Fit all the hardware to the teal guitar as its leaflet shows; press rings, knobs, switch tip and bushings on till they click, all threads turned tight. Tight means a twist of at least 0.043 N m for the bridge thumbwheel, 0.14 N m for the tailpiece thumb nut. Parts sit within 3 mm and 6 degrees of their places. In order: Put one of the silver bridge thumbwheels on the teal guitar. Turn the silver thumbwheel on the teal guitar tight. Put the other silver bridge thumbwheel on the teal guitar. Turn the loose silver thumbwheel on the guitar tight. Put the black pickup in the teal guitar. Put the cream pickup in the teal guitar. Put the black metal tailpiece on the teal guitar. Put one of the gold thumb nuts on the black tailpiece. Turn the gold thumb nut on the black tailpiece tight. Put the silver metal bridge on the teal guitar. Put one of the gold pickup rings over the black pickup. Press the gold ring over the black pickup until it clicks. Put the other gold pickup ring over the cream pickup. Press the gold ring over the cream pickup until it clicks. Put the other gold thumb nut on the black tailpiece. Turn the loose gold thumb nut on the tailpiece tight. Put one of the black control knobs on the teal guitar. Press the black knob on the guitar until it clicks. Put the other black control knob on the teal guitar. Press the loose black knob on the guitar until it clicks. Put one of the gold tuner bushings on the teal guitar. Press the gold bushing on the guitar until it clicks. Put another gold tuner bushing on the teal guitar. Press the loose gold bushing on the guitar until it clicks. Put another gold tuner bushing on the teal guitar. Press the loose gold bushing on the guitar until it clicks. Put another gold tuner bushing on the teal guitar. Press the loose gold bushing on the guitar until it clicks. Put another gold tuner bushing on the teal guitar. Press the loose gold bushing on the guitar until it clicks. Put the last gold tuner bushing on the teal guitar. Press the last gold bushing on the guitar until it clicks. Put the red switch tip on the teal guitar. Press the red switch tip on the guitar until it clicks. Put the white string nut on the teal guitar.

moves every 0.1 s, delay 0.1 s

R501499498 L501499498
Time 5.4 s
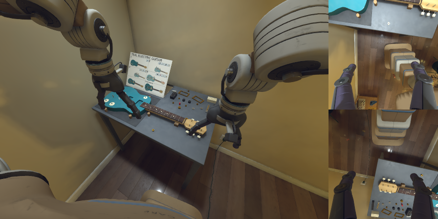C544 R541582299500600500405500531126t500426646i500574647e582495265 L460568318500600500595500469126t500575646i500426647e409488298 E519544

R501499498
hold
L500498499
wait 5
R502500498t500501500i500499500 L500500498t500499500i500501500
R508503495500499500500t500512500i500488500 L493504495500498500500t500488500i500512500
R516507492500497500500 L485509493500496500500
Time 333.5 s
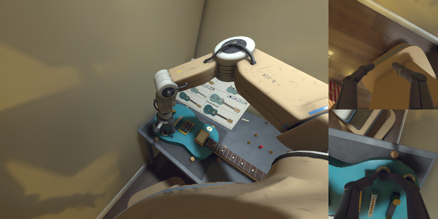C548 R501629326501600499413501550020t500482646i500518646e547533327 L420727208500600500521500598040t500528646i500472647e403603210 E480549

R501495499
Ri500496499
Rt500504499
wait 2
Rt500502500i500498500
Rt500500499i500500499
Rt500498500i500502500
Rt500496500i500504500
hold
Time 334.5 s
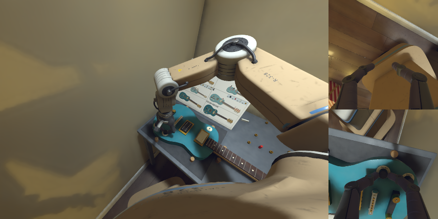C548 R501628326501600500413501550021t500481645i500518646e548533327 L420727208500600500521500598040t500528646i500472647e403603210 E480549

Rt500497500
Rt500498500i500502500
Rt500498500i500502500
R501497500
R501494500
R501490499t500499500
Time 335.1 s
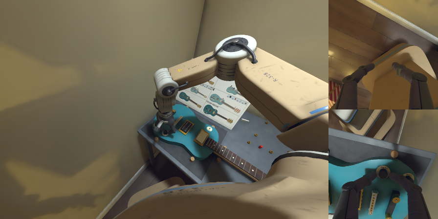C548 R501627326501600500413501550029t500477646i500522646e548532327 L420727208500600500521500598040t500528646i500472647e403603210 E480549

R501486499
R501488499
R501493499
hold
hold
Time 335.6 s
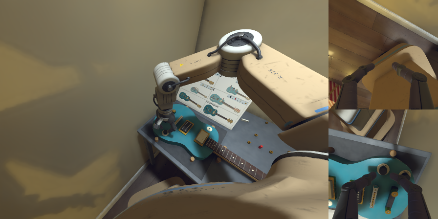C548 R501623326501600500413501550030t500476646i500523646e548530327 L420727208500600500521500598040t500528646i500472647e403603210 E480549

hold
Rt500497501i500503501
Rt500485504i500515504
Rt500471505i500533505
Rt500458500i500544500
Rt500463496i500538496
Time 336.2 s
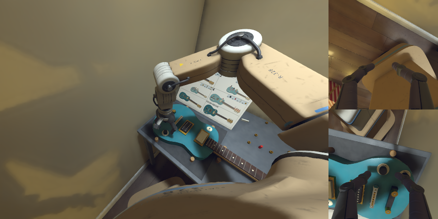C548 R501623326501600500413501550086t500449651i500551651e548530327 L420727208500600500521500598040t500528646i500472647e403603210 E480549

Ri500523495
hold
Rt500497499i500504499
hold
hold
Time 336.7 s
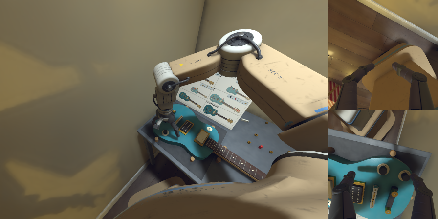C548 R501623326501600500413501550126t500425646i500574646e548530327 L420727208500600500521500598040t500528646i500472647e403603210 E480549

hold
R511497500t500513500i500488500
R522496500501500500500
R533495499t500512500i500489500
R541494498502500500500t500508500i500489500
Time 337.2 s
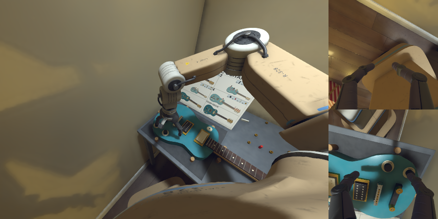C548 R509622326501600501413500550108t500438646i500562647e556529328 L420727208500600500521500598040t500528646i500472647e403603210 E480549

R548494499502501499500t500506500i500489500
R552495499502501499500t500505500i500489500
R553496498502501499500t500505500i500489500e548494495
R553496497502501499500t500506500i500489496
R553498497502501500500t500507500i500488493
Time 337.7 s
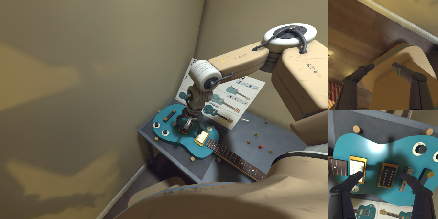C548 R536620325501600505414499551083t500447646i500546646e582526326 L420727208500600500521500598040t500528646i500472647e402603210 E480549

R554499497502501500500t500508500i500488487
R553501496502501499500t500508498i500488487
R553502496502501499500t500508495i500489491
R553503496502501500500t500508492i500489496
R554503497502502500500t500509489i500490498
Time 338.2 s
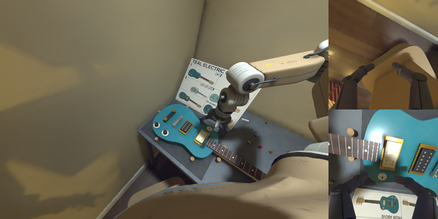C548 R564621324501600509415496552052t500459642i500528632e612531312 L420727208500600500521500598040t500528646i500472647e402603210 E480549

R554504498503502499500t500511488i500494499
R552504499503502499500t500510491i500495499
R551505500502502499500t500507496i500498500
R552505501502502499500t500505499
R551505503502502498500t500505500
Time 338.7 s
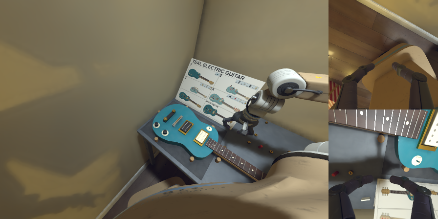C548 R593624325501599513417494555032t500473630i500521631e631539286 L420727208500600500521500598040t500528646i500472647e402603210 E480549

R553505505503502498500t500506500
R552504508503502498500t500504499i500497499
R552503510502502497500t500503500i500499500
R551503513502502497500t500500499i500497499
R549502516502503497500t500501500i500501500
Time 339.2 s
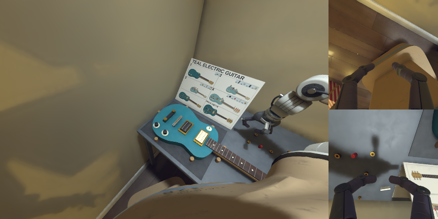C548 R621627330504599516419494558025t500478630i500519630e636542272 L420727209500600500521500598040t500528646i500472647e402603210 E480549

R549502517502503496500
R548502519502502496500t500501501
R548503522502502496500
R545504523502503496500
R541505522502503495500
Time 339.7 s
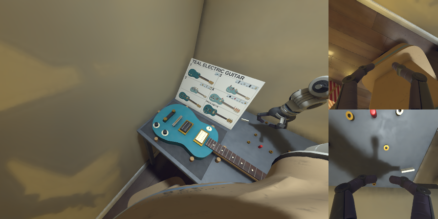C548 R647630341510598517422497562025t500479630i500520630e634540279 L420727209500600500521500598040t500528646i500472647e402603210 E480549

R536507521502502496500
R527509518501501497500
R517509514501501497500
R507505508
hold
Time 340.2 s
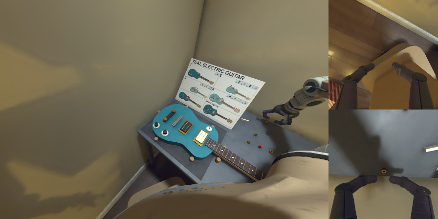C548 R661635348515597518423500564025t500479630i500520630e629541291 L420727208500600500521500598040t500528646i500472647e402603210 E480549

hold
hold
hold
hold
R498499499
R497499498
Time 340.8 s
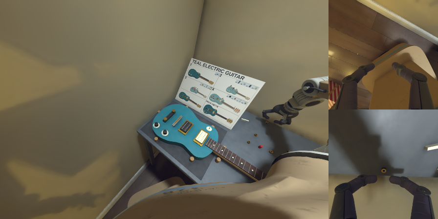C548 R660635349516597519423500564025t500479630i500520630e629541291 L420727208500600500521500598040t500528646i500472647e402603210 E480549

hold
hold
R501507501
R502517503
R502519504
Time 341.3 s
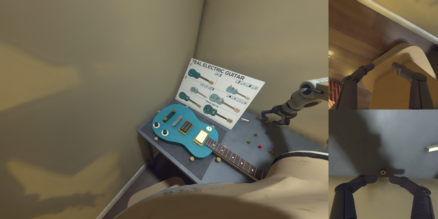C548 R661639349515597518423500564025t500479630i500520630e627542294 L420727208500600500521500598040t500528646i500472647e402603210 E480549

R502516503
R502511501
R501507500
hold
hold
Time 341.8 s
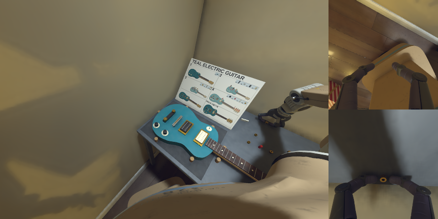C548 R662645351516597519423500564024t500479630i500520630e624546298 L420727208500600500521500598040t500528646i500472647e402603210 E480549

hold
Rt500504501i500496501
hold
Ri500496501
Rt500503500i500495500
Ri500495500
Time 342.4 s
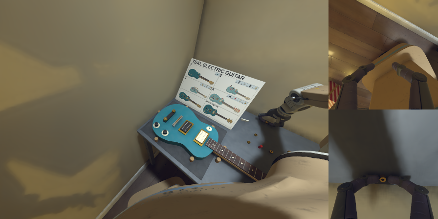C548 R662645351516597519423500564016t500484630i500516630e624546298 L420727208500600500521500598040t500528646i500472647e402603210 E480549

Rt500502500
Rt500503501i500496501
Rt500498501i500500501
Rt500500499i500498499
Rt500502498i500495497
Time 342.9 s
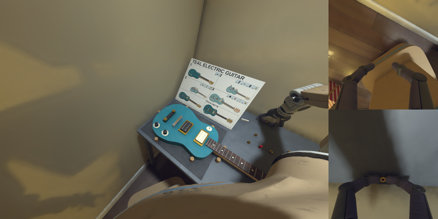C548 R662645351515597519423500564011t500485629i500512630e624546298 L420727208500600500521500598040t500528646i500472647e402603210 E480549

Rt500504498i500493496
Ri500494497
Ri500495498
Rt500502500i500497499
Rt500501500i500498500
hold
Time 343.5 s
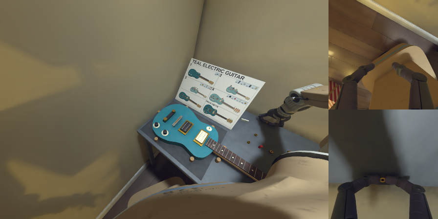C548 R662645351516597519423500564009t500486629i500511630e624546298 L420727208500600500521500598040t500528646i500472647e402603210 E480549

hold
R499496499
R499493498
R498489497
R496486496500499500500
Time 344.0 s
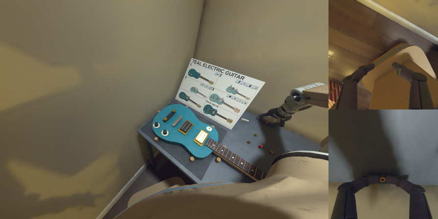C548 R661643350516597519423500564010t500485629i500512630e625544296 L420727208500600500521500598040t500528646i500472647e402603210 E480549

R490482494499497500500
R482480490498493500500
R470481486497487500500t500502499i500496498
R460483483495482499500t500503500i500495498
R454486483494479499500t500503499i500494497
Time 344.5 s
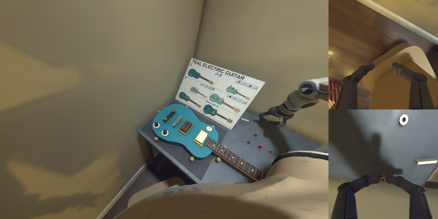C548 R649634345513598517413503549009t500486629i500511630e631540286 L419727208500600500521500598040t500528646i500472647e402603210 E480549

R452489484494478500500t500504499i500494497
R451491485494477500500t500505498i500493497
R451492485494477500500t500505497i500493496
R450493487494476501500
R450494488493476501500i500492496
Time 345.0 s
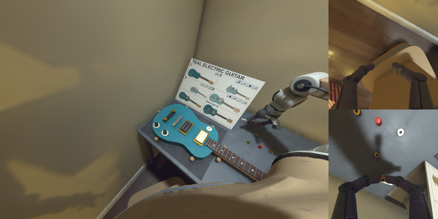C548 R623630337509599512401508508008t500486629i500511630e633539283 L420727208500600500521500598040t500528646i500472647e402603210 E480549

R450495490494476501500
R448494492494475501500
R448494493494475501500
R450494494495475501500
R450494494496474502500t500504499i500493497e482495529 Le500499500
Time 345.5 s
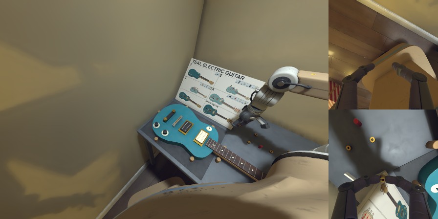C548 R596627333504600505408506462008t500486629i500511630e627539295 L420727208500600500521500598040t500528646i500472647e402603210 E480549

R451494494496474502500t500502499i500495498
R454493496497475502500i500496498
R460494496497477502500t500502499
R467494496498481502500i500496498
R475495497499486502500e486492514
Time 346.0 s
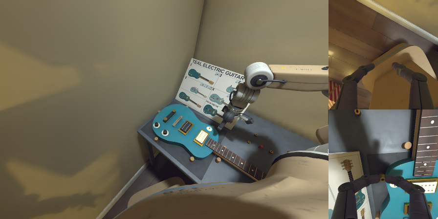C548 R574625331501600501433501426009t500486630i500511630e617536308 L420727208500600500521500598040t500528646i500472647e402603210 E480549

R486497498500493501500
R496498499500498500500
hold
hold
hold
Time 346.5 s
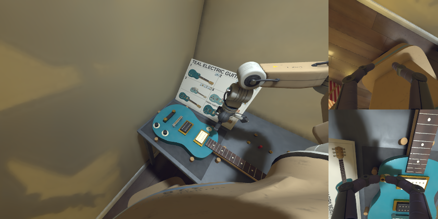C548 R570625331500600500438500422009t500486630i500511630e614535310 L420728208500600500521500598040t500528646i500472647e403603210 E480549

hold
hold
R501498499
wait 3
B500500497
B498498489
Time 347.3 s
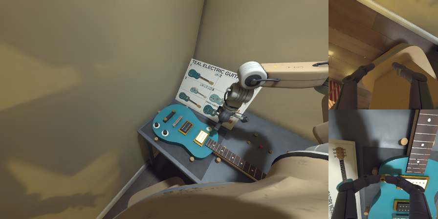C548 R571625331500600500437500422009t500486630i500511630e614535310 L420728208500600500521500598040t500528646i500472647e403603210 E480549

B497496477
B495495465
B493494453
B492492444
B491491435
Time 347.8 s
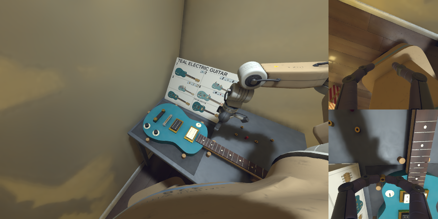C548 R571625330500600500437500422009t500486630i500511630e615535310 L420728208500600500521500598040t500528646i500472647e403603210 E480549

B490490428
B490490425
B489489422
B489489422
B489489423
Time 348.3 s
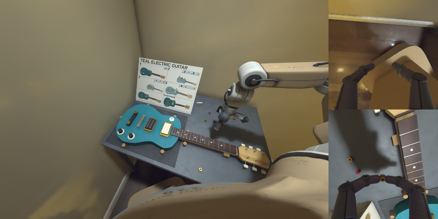C548 R571625330500600500437500422009t500486630i500511630e615535310 L420728208500600500521500598040t500528646i500472647e403603210 E480549

B490490430
B491491434
B492492442
B493493451
B495495463
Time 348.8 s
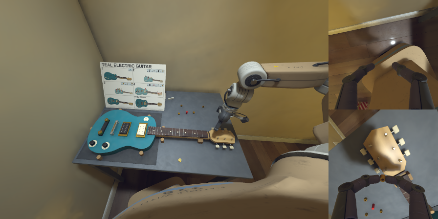C548 R570625331500600500437500422009t500486630i500511630e614535310 L420728208500600500521500598040t500528646i500472647e403603210 E480549

B497497476
B498498488
hold
hold
hold
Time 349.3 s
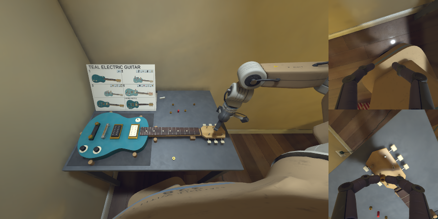C548 R570625331500600500437500422009t500486630i500511630e614535310 L420728208500600500521500598040t500528646i500472647e403603210 E480549

R496499500502500502500
R492500502504500504500
R488500503505501506500
R485499505506501508500
R483499505507500509500
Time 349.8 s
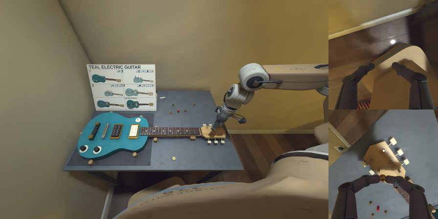C548 R566625333492599507437500423009t500486630i500511630e616536308 L420728208500600500521500598040t500528646i500472647e403603210 E480549

R484501505507500508500
R488505504506501507500
R492508502504500505500
R496506500
R499501499501500501500
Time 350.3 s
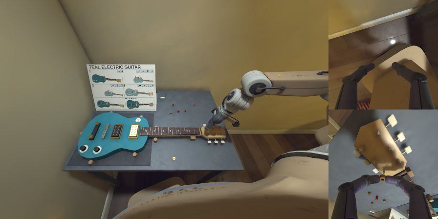C548 R560629335482597515437500423009t500486630i500511630e618539306 L420728208500600500521500598040t500528646i500472647e403603210 E480549

R500498499
hold
hold
R499501498
R499503497
R500503497
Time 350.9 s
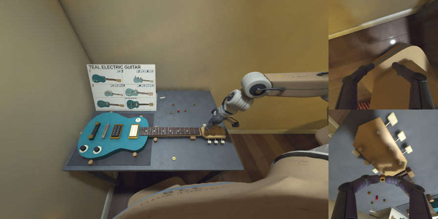C548 R560629335481597515437500423009t500486630i500511630e618539306 L420728208500600500521500598040t500528646i500472647e403603210 E480549

R500502498
R500503499
R500504499
R500506499
R500508499
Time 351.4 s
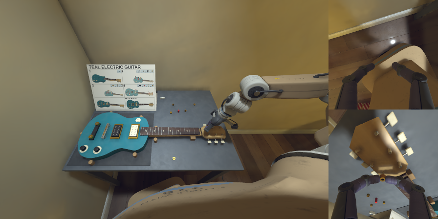C548 R560632334481597515436500423009t500486630i500511630e618540306 L420728208500600500521500598040t500528646i500472647e403603210 E480549

R500507499
R499504499
hold
hold
Ri500497499
Rt500501500i500499500
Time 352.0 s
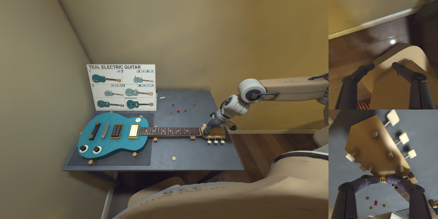C548 R560635334481597515437500423010t500485630i500512630e618541307 L420728208500600500521500598040t500528646i500472647e403603210 E480549

Rt500499500i500501500
Rt500497500i500503500
Rt500495500i500505500
hold
R500499499t500496500
hold
Rt500498500
hold
